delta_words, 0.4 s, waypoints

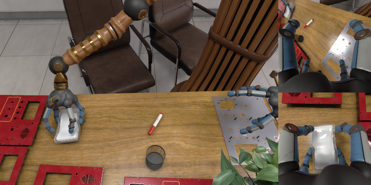R -347 859 424, -1 79 -61, -69 43 58, 115, tips 0 -60 179, 59 0 179, 3 75 179, -75 -4 179. L 453 739 444, -66 72 20, 30 0 96, 195, tips 0 110 179, 110 0 179, 0 -110 179, -110 0 179. Camera 924, 0 81 58, 100 0 0

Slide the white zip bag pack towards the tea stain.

R up 16 tipaway 0 close 20t500506499i492500499m497491500r509504500 L right 0m500500500
